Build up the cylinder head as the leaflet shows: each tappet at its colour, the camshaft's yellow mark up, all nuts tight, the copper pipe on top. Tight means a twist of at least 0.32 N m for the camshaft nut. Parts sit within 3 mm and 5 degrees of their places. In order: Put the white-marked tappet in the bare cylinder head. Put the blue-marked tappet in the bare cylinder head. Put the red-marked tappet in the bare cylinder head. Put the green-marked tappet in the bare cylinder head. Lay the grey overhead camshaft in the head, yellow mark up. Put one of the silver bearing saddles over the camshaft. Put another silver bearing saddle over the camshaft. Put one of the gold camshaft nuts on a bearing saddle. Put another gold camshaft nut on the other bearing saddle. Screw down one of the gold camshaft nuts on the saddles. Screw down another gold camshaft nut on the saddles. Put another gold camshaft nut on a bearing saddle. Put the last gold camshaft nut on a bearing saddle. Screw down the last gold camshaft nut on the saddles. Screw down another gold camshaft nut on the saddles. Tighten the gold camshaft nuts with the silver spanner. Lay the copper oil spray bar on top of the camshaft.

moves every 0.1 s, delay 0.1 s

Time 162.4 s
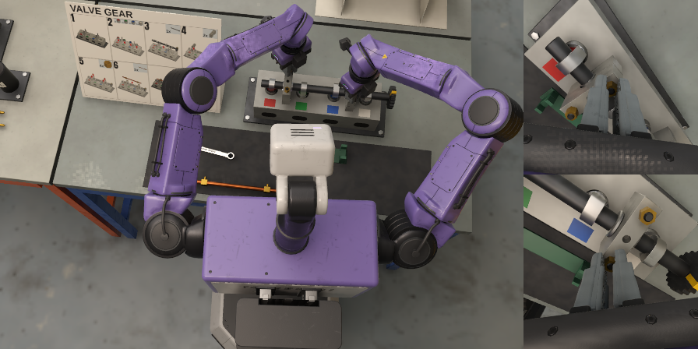C572 R562827412500600500591500542012e609732355 L519827432500600500592500538012e462746376

R500500499500574500500 L500500500500573500500
R500500499500573500500e491492499 L500500500500573500500
R500500499499573500500 L500500500500573500500
R500500499499574500500 L500500500500573500500e499501500
R499500499499574500500 L500500500500573500500
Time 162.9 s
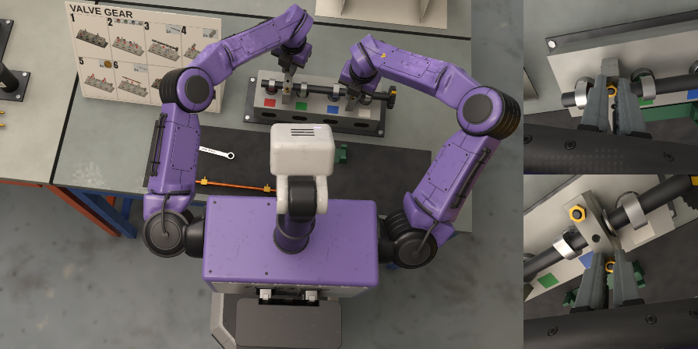C572 R562827412500600500571500430012e606728355 L519827432500600500569500428012e461748377

R499500500500574500500 L500500500500573500500
R499500500500574500500e485489499 L500500500500573500500
R499500500500574500500 L500500500500573500500
R499500500499574500500 L500500500500573500500
R499500500499573500500 L500500500500573500500
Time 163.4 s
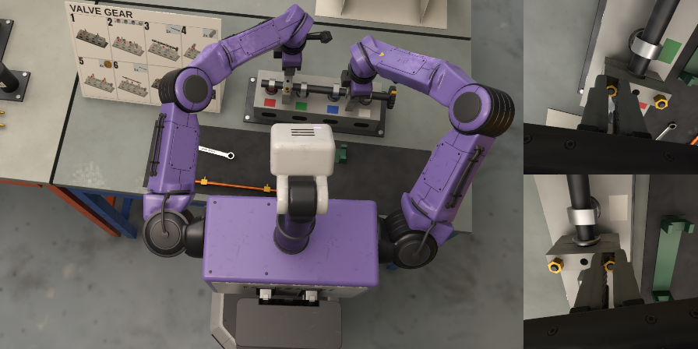C572 R562827412500600500480500402012e600724354 L519827432500600500479500402012e460749377

R499500500499571500500 L500500500500571500500
R499500500500567500500e481489497 L500500500500566500500
R500500500500553500500 L500500499500552500500
R500500500500537500510e483492497 L500500499500536500510
R500499500500519500508 L500500499500519500508
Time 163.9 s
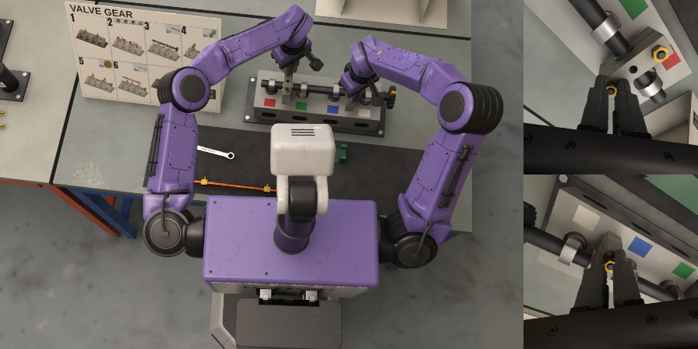C572 R562827412500600500409500458021e593720354 L519827432500600500410500457022e459750378

hold
hold
hold
hold
hold
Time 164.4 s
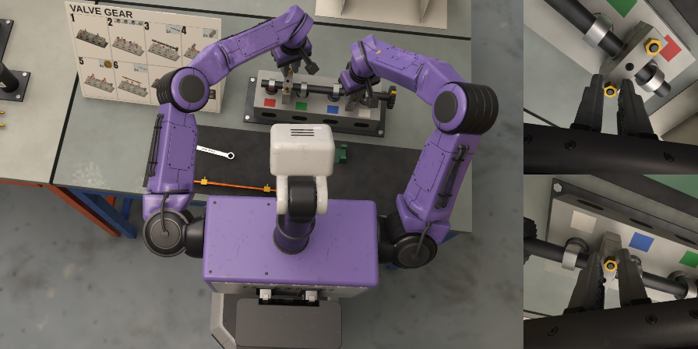C572 R562827412500600500408500461020e592719353 L519827432500600501408500461020e459750378

R499500500500476500500 L500500500499476500500
R499500500500452500500 L500500500499451500500e504497499
R500501500500432500500 L500500500499432500500
R501501500500427500500 L501499501500427500500
R501501500500427500500 L500499501500427500500
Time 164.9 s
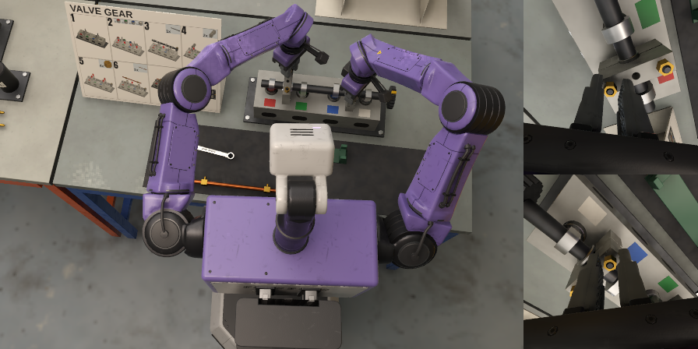C572 R562827412500600500451500413020e598722354 L519827432500600499451499413020e460750378

R500500500500427500500e514510502 L500499500500426500500
R499499500500427500500 L499500500500426500500
R499499499500427500500 L500500499500426500500e504495498
R500499500500427500500 L500500500500427501500
R500500500500427500500 L500500500500427501500
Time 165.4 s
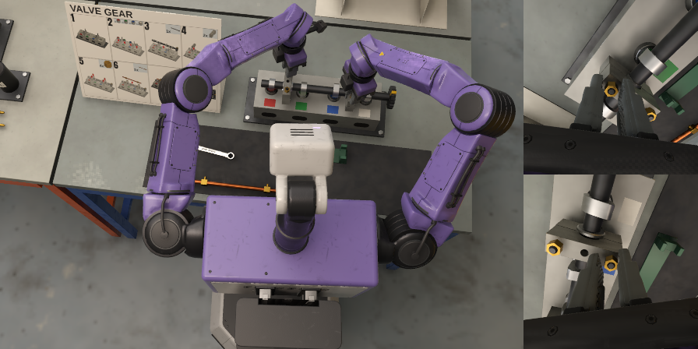C572 R562827412500600500555500416020e604727355 L519827432500600499556499417020e461748377

R500500500500426500500 L501500500500427500500
R500500500500426500500e509507501 L500500500500426500500
R500500499500427500500 L499500500500426500500
R499500500500427500500 L499499500500426501500
R500500500500427501500 L500500500500426501500
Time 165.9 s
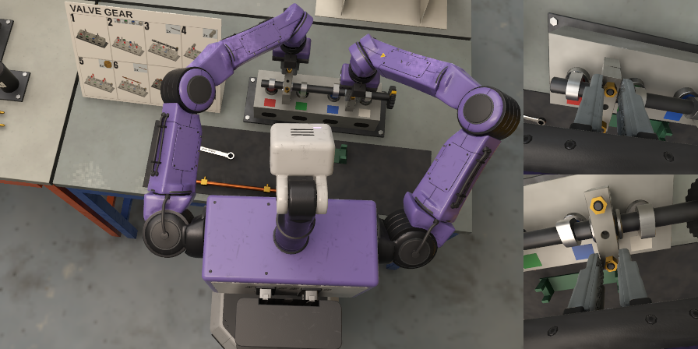C572 R562827412501600500598500521020e608731355 L519827433500600500598500522020e462747376

R500500500500427501500e506506501 L501500499500427501500e506494497
R500500500500427501500 L501500499500427500500
R500500500500427500500 L500499500500427500500
R500500499500427500500 L499500500500426500500
R500500499500427500500 L499500500500426500500
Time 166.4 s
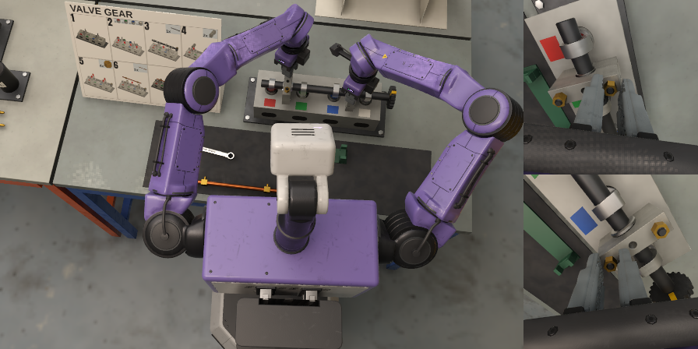C572 R562827412500600500527500596020e611733356 L519827432500600500525500597020e464745375

R500500500500426500500 L500500500500426500500e508493496
R500500500500427500500 L500499500500427500500
R500500500500429500500 L500499500500429500500
R500500500500434500500e501502500 L499500500500434500500
R499500500500448500500 L500500499500448500500
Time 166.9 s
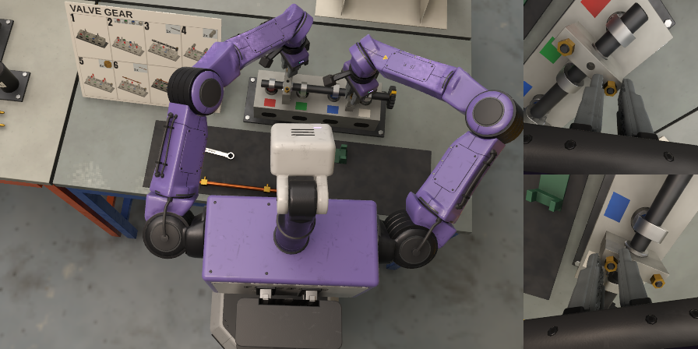C572 R562827412500600500436500577020e613736356 L519827433500600500435500576020e467742374

R499500500500464500486 L500500499499464500486
R500500500500481500500 L500500500499481500500
L500500501500492500500
L500500500
hold
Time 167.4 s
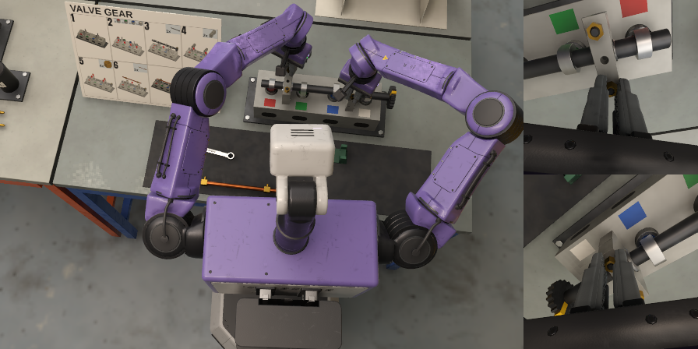C572 R562827412500600500415500552012e613736356 L519827432500600500414500551012e468742373

L500500500500500500500
R500500500500500500500
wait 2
R500500500500524500500 L500500500500524500500
R500500500500548500500 L500500500500549500500
R500500500500568500500 L500500500500568500500
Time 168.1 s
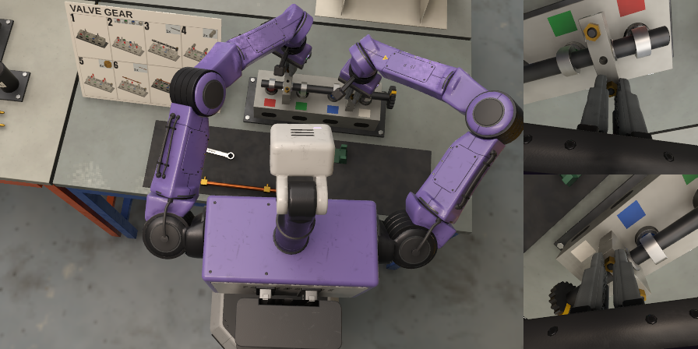C572 R562827412500600500429500570012e613736356 L519827432500600500427500569012e467742374

R500500500500572500500e495495500 L500500500500573500500
R500500500500573500500 L500500500500573500500
R500500500500573500500 L500500500500574500500
R500500500500574500500 L500500500500573499500e497502502
R500500500500574500500 L500500500500574499500
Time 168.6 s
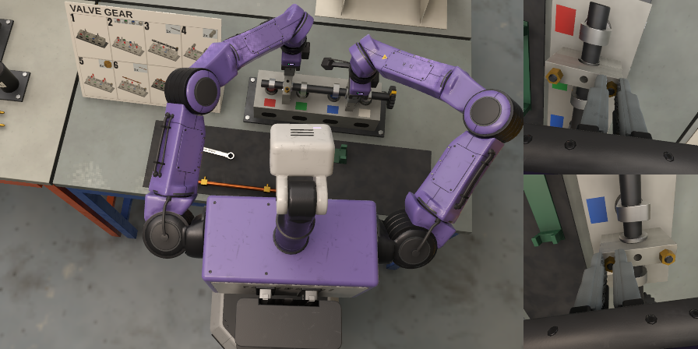C572 R562827412500600500528500596012e611734356 L519827432500600500527500596012e464745375

R500500500500574500500 L500500500500573499500
R500500500500573500500e493493499 L500500500500574500500
R500500499500573500500 L500500500500573500500
R500500499500573500500 L500500500500574500500
R500500499500573500500 L500500500500574499500
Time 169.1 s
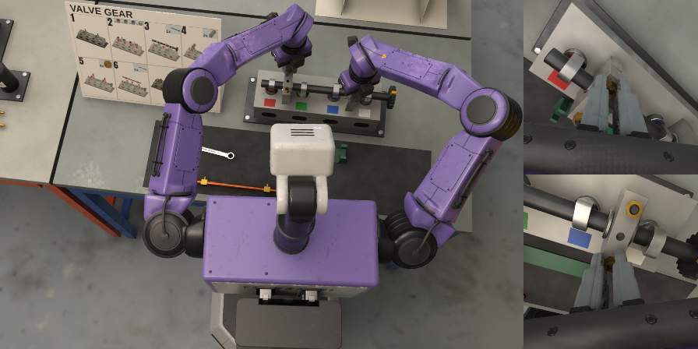C572 R562827412500600500598500519012e609731355 L519827432500600500598501520012e463747376

R500500499500573500500e490491500 L500500500500574499500
R500500499500573500500 L500500500500573499500
R500500499500573500500 L500500500500573499500
R499500499500573500500 L500500500500573499500
R499500499500574500500 L500500500500574499500
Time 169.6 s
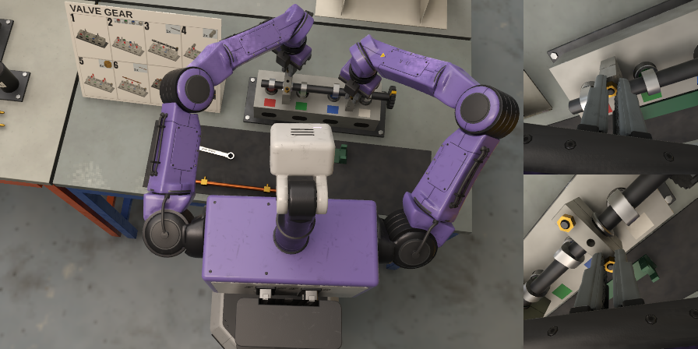C572 R562827412500600500562500422012e605727355 L519827432500600500562500422012e461748377

R499500500499574500500e485490499 L500500500500574499500
R499500500500573500500 L500500500500574499500
R499500500500573500500 L500500500500573500500e500501500
R499500500500573500500 L500500500500573500500
R499500500500571500500 L500500500500571500500
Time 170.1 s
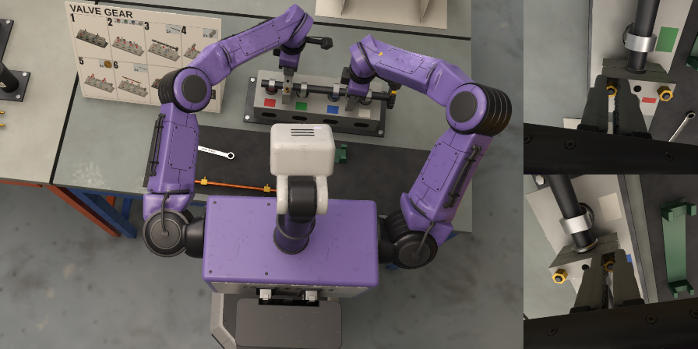C572 R562827412500600500449500414012e598723354 L519827432500600500449500414012e460750377

R499500500500566500500 L500500500500567500500
R499500500500552500500e483491498 L500500500500552500500
R500500500500536500510 L500500500500536500510
R500500500500519500508e488494498 L500500500500519500508
hold
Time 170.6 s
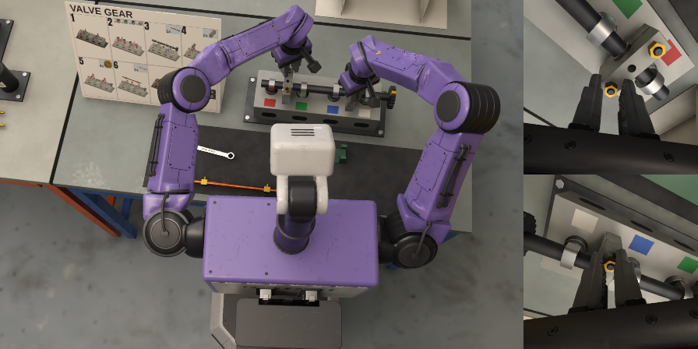C572 R562827412500600500409500459020e592720354 L519827432500600500409500459020e459750378

hold
hold
hold
R499500500500477500500 L500500500499477500500
R499499500500454500500 L500500500499453500500
R500499500500435500500 L500500500500434500500e502496498
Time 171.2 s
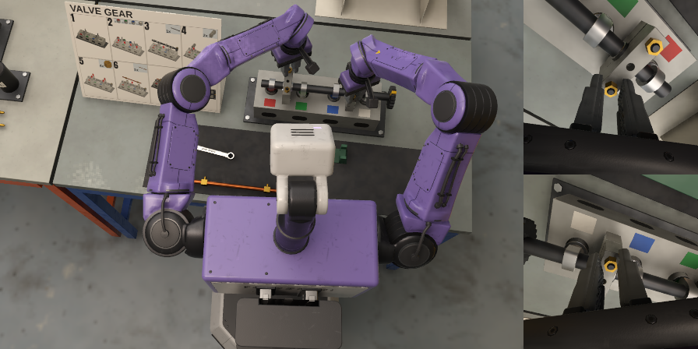C572 R562827412500600500414500450020e593720354 L519827432500600500414500450020e459751378

R501499500500430500500 L500500500500430500500
R501500500500430500500 L500499499500430500500
R500500500500430500500e515510503 L500499500500429500500
R499500500500430500500 L500500500500429500500
R499500500500430500500 L500500500500429500500
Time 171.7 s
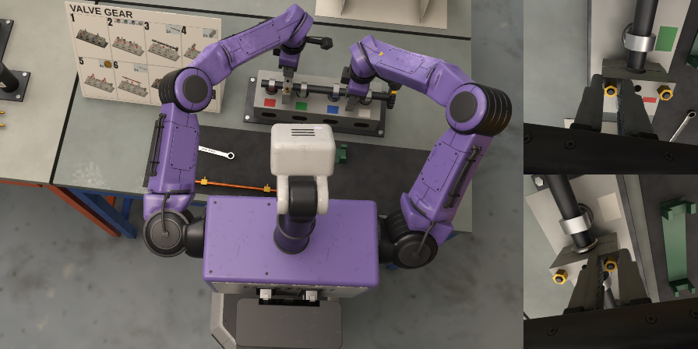C572 R562827412500600500509500400020e601725355 L519827432500600499510499401020e460749377

R500500500500430500500 L500500500500429500500
R500500500500430500500 L500500499500429500500e504495499
R500500500500430500500 L500500500500429501500
R500500500500430500500e508507501 L500500500500430501500
R500500500500430500500 L500499500500430500500
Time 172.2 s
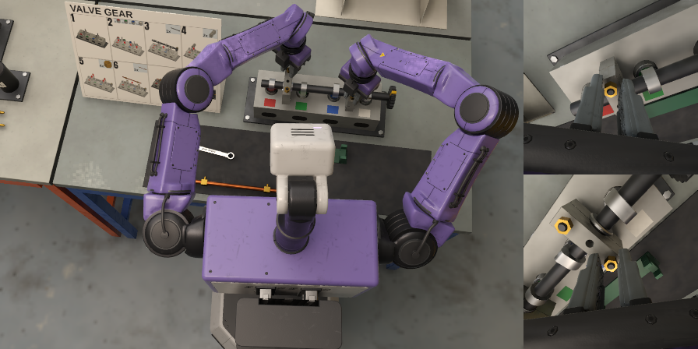C572 R562827412500600500586500448020e606729355 L519827432500600500587500450020e462748377

R500500500500430500500 L500500500500429500500
R500500500500430500500 L500500499500429500500
R500500500500430500500 L500500500500429500500
R500500499500430500500e505505500 L500499500500430500500
R500500499500430501500 L500500500500430500500e506494497
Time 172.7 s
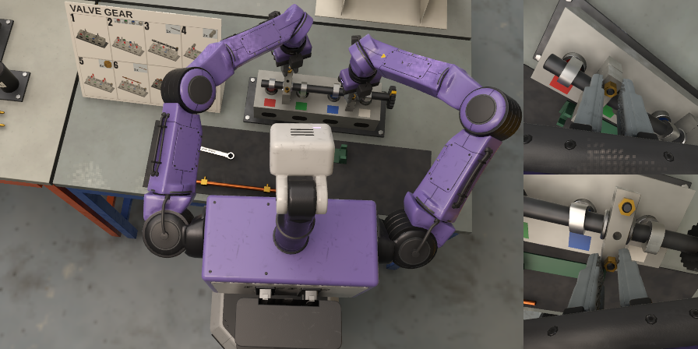C572 R562827412500600500588500548020e610732356 L519827432500600500586500551020e462746376

R500500500500432501500 L500499500499432500500
R500500500500437500500 L500500499499436500500
R500500500500451500500 L500500500499449500500
R500500500500466500486 L500500500500465501486
R499499500500482500500 L499500500500482501500
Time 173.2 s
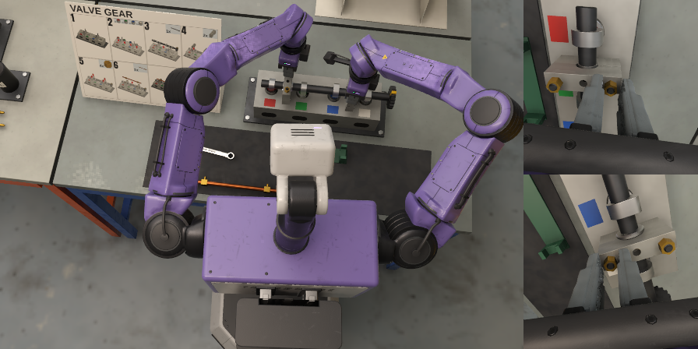C572 R562827412500600500512500599013e611734356 L519827432500600499507501600013e464745375

R499499500500492500500
L500499500500498500500
hold
hold
hold
R500499500500522500500 L500500500500524499500
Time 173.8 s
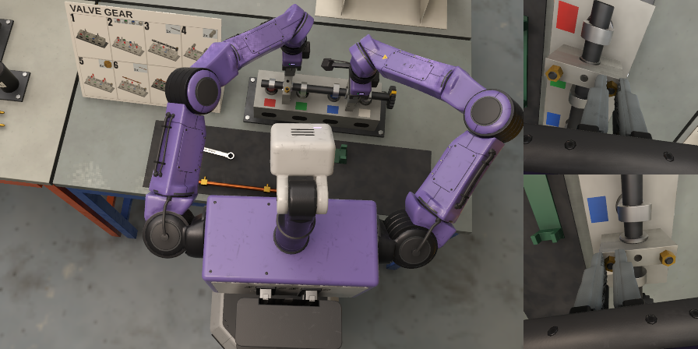C572 R562827412500600500505500600012e612734356 L519827432500600500501500600012e465744375

R500499500500544500500 L500500500500548499500
R500499500500562500500e494493499 L500500500500567499500
R499499500500566500500 L500500500500571500500
R499499500500566500500 L500500500500572499500
R500499500500566500500 L500500500500572499500e497502501
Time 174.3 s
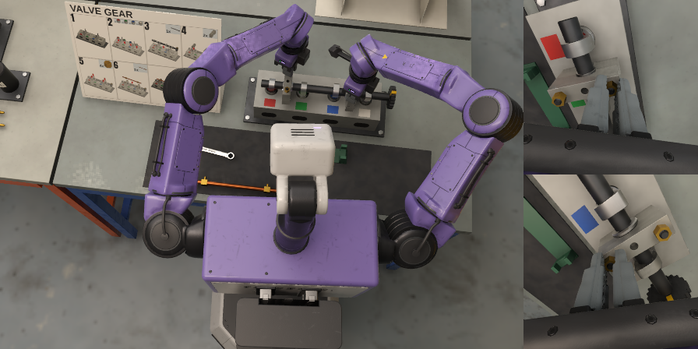C572 R562827412500600500575500566012e610732356 L519827432500600500576500565012e463746376

R500499500500566500500 L500500500500572499500
R500499500500567500500 L500500501501572499500
R500499500500567500500 L500500501501572499500
R500499500500567500500e490491499 L500500501500572499500
R500499500500566500500 L500500501500572499500
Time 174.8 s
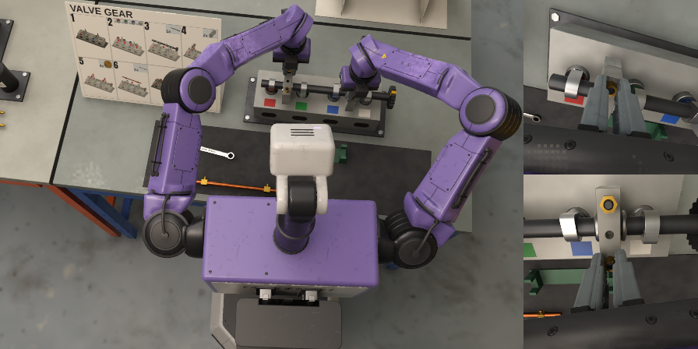C572 R562827412500600500599500484012e608730355 L519827432500600500597500474012e461748377

R500499500500566499500 L500500501500572499500
R500499500500566499500 L500500501500572499500
R500499500499567500500 L500500500500572499500
R500499500500567500500e487491499 L501500500500572499500
R500499500500566500500 L501500500500572499500
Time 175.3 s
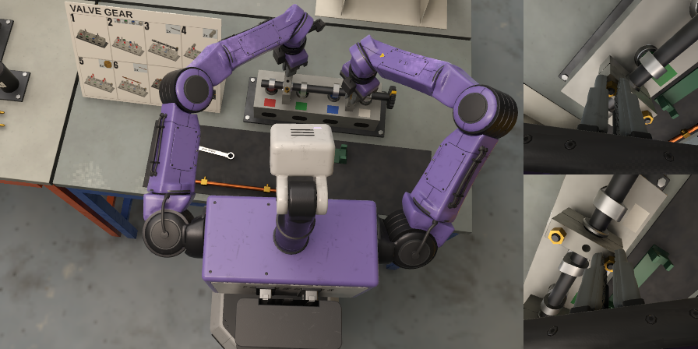C572 R562827412500600500540500408012e603726355 L519827432500600500523500403012e460750377

R500499500500564500500 L501500500500570499500
R500499500500560500500 L501500500500565499500e499500500
R500499500500547500500 L501500500500551499500
R500499500500534500500 L501500500500537499500
R500499500500527500500 L501500500500529499500
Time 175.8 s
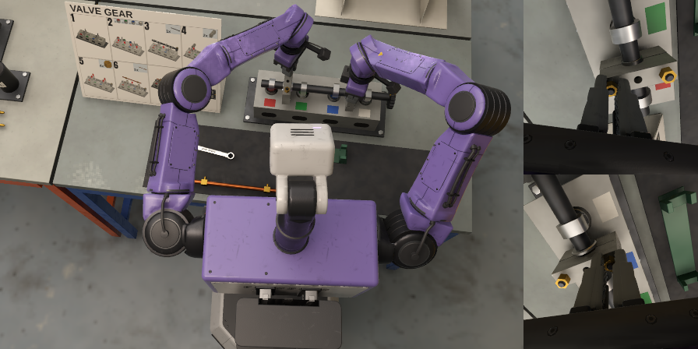C572 R562827412500600500456500410012e598723354 L519827432500600500435500424012e460750378

R500499500500527500500 L501500500500528500500
R500499500500528500500 L500500500500529500500
R500499500500527500500e489495499 L500500500500527500500
R500499500500519500500 L500500500500519499500
hold
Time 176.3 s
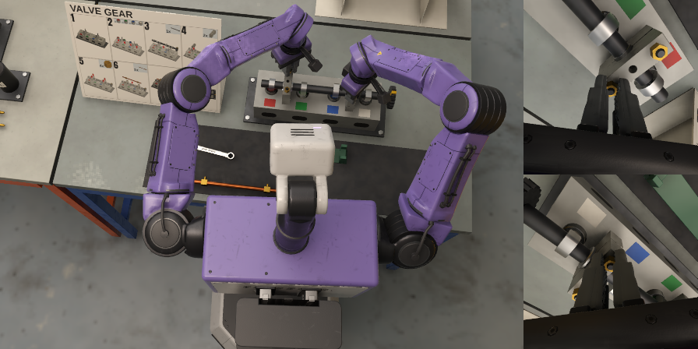C572 R562827412500600500425500434012e595721354 L519827433500600500410500456012e459751378

hold
L500500499500501500500
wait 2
R500499500500501500500
R500499500500501500510 L500500499500501500510
R500500500500501500509 L500500499500501500509
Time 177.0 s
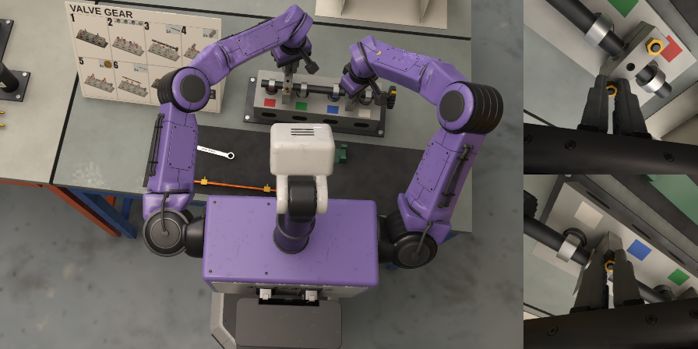C572 R562827412500600500422500438012e594721354 L519827432500600500408500460015e459751378

hold
hold
hold
hold
R499494499500498501500 L499493500500498500500
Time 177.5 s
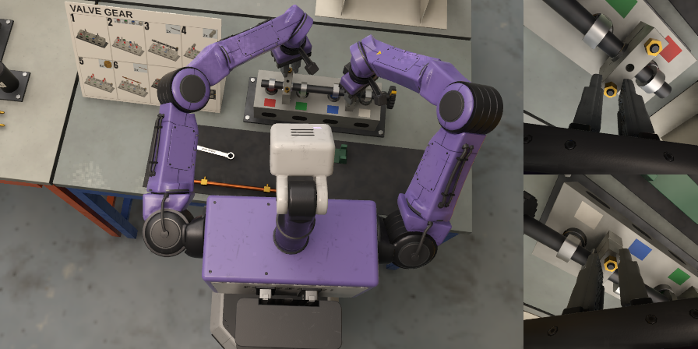C572 R562827412500600500421500438021e594721354 L519827432500600500408500461021e459751378

R498482497500495501500 L497481498500495501500
R493474493500484504500 L491475494502483503500
R488474487501468509500 L481478486504466505500
R484479484505454513500 L470491478506450507500
R485481486510446515500 L463503474508441507500e475473489
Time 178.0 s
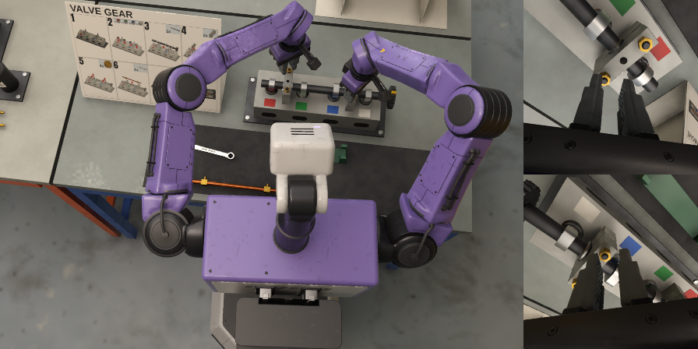C572 R559820410494600500438496422021e602720349 L515820430496600502420499439021e454743376

R491481493517445514503 L460513472510437507500
R500481500523447512500 L459518472512435507500
R514483507530452508500 L459519471513435507500
R529485513535457502500 L460518471515435506500
R546489517538463495504 L461518472517436505503
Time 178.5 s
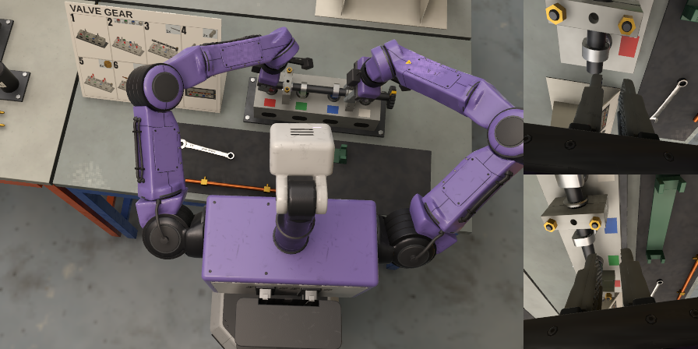C572 R559812408471594517511521403024e624727337 L498826418481598508501509400021e445735371

R561494517539469487500e539518450 L463518474520436504500
R561498513534477484503e529514454 L468515478519444504500
R549500508524485484500 L476511483515458503500
R536501504515492487500 L484507489511471502500
R529502502510495488500 L487506492509478501500
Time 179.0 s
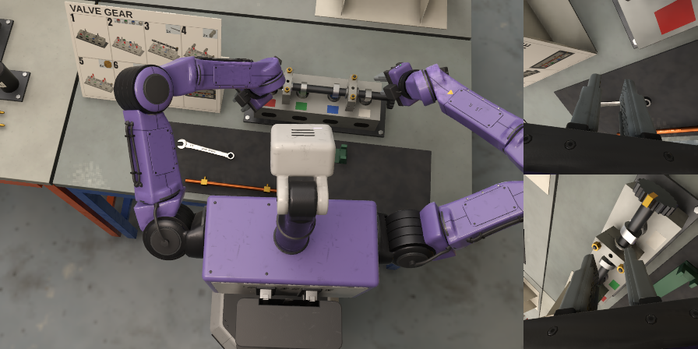C572 R582810414475583550553555436031e636733319 L484833408467593513573534440024e442732369

R527502502509496489500e518525482 L488505493509479501500e503496498
R527502501509495489500e533565478 L488505492509479502503
R529502500510495489503e539608475 L489505491510478502500
R535503499510496487500e528626475 L488506490511476502500
R538503498510496485500e510616475 L486506489513473501500
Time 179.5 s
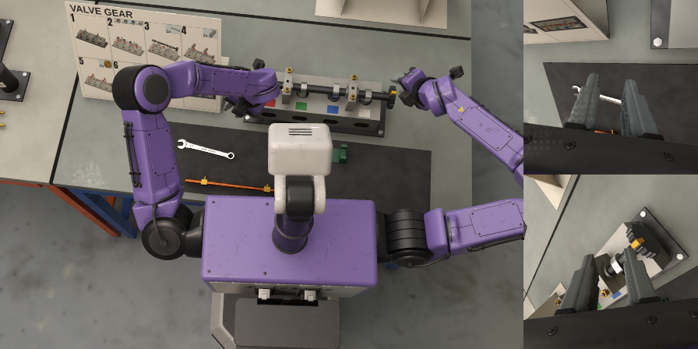C572 R594810414483578560567554449034e647762310 L478835405461591514586542472027e443730368

R539503497509497483500e498586476 L484507489514472501500
R545504495510496479500e493556470 L479509487517467500500
R557505490512494471500e490541460 L475512483523459500500
R570506484513493463503 L471513479530450500500
R577507480512492457500 L469514476535446501500
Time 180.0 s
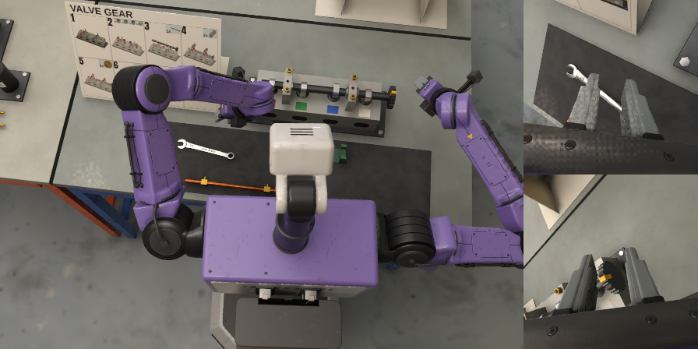C572 R612812412500571571584538462035e644791295 L470839400454587516588542524027e442731368

R568511480509494460503 L468514476537445501503
R547517485505496471500 L467514477537446501500
R524519491502499484500 L470516480533452500500
R509514497 L477518484525464500500
R503507499 L486517490516477500500
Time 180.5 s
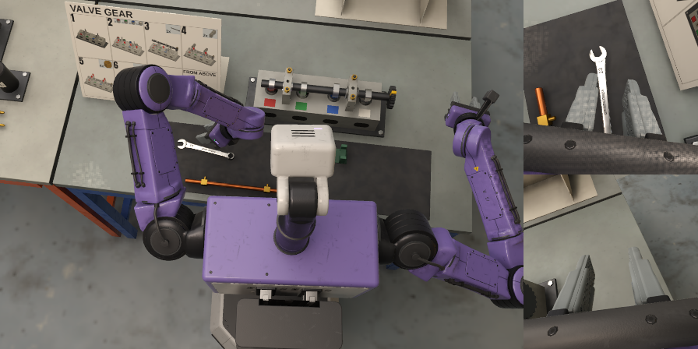C572 R634818405524558578596500471040e638798281 L456846390439577518535507593030e441736371

L494511495
R501500499500500500500 L498504498503496501503
hold
hold
hold
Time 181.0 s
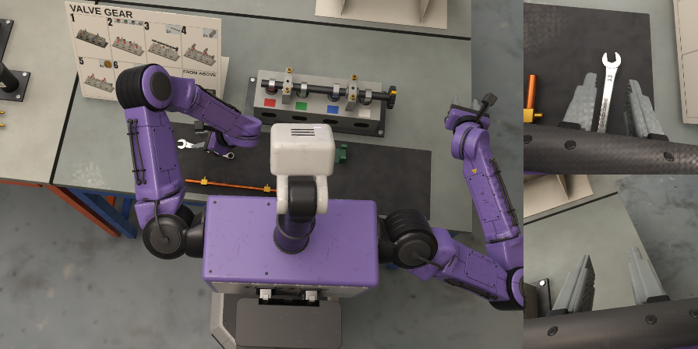C572 R634818405524558578596500471040e638799281 L454849388437575517526500597033e442738373

hold
hold
L499511501
L497521501500499500500
L496528501
L496525502
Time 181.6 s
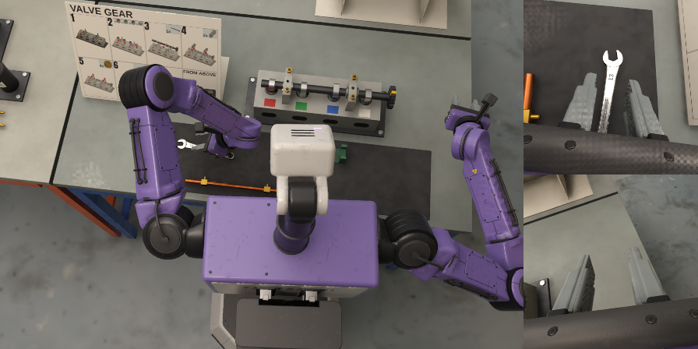C572 R634818405524558578596500471040e638799281 L454855389436575516525500597033e443743375

L497521501
L497517500500500499500
L498511500
hold
hold
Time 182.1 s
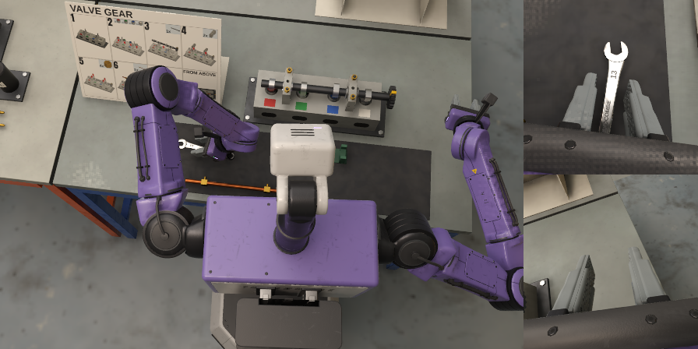C572 R634818405524558578596500471040e638798281 L453861389437576516525500597033e443748377

L500500500500500500489
hold
R500500500 L501501500
hold
L500501500500500500478
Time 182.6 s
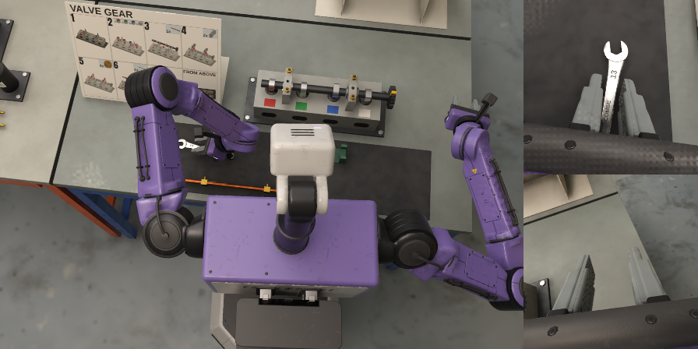C572 R634818405524558578596500471040e638798281 L453861389437576516525500597013e443748377

hold
hold
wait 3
L501486496500501500500e500486495
L504471491500504500500e499473490
L515458482500513500500e505461485
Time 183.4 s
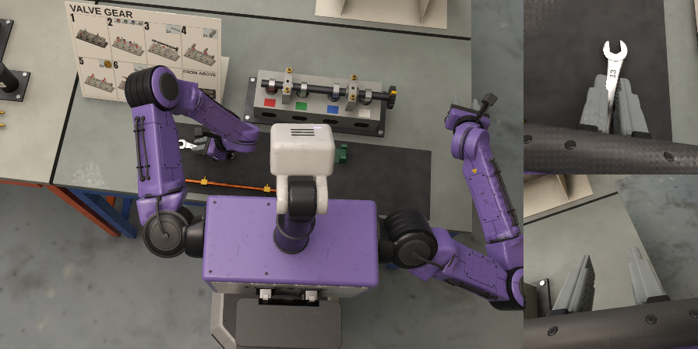C572 R634819405524558578596500471040e638799281 L454855387437576518527500596013e443744375

L529455476500523500500
L547456485501536501500
L560459502501544501500
L569462518501549501500
L573465526501550501500e521470478
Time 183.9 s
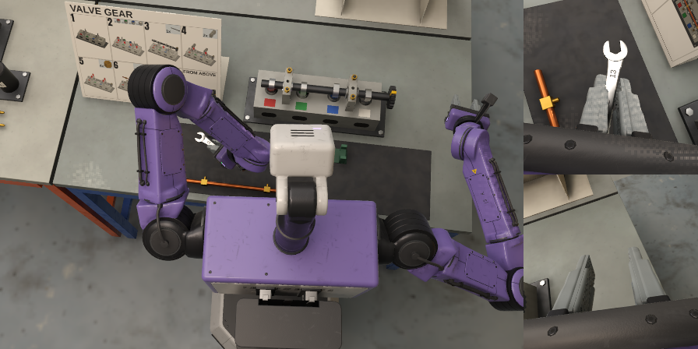C572 R634818405524558578596500471040e638798281 L476837386456575550575500566013e452728368

L574465528501550501500e512473478
L574465527501550500500e503477480
L572466524501548500500e494482484
L566470522501544500500e489487488
L554477519501536500500e489494494
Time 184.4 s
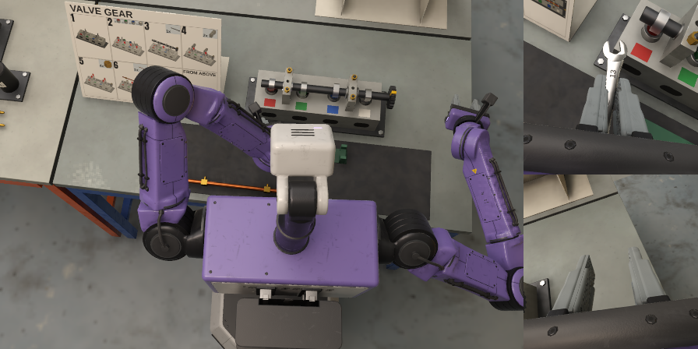C572 R634818405524558578596500471040e638798281 L504825395494574567600501508013e454719360

L541485517501527499500e491499499
L526498515500517499500e496505505
L515508513500510499500
L506510510
L502506505
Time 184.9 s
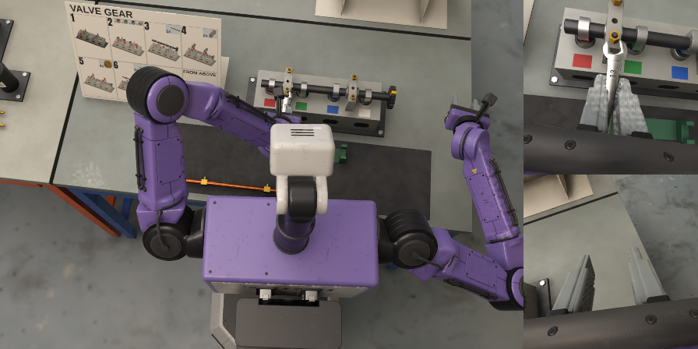C572 R634818405524558578596500471040e638799281 L516824401513574566598500481013e452720361

hold
hold
hold
L500501501
L500502502498500501500
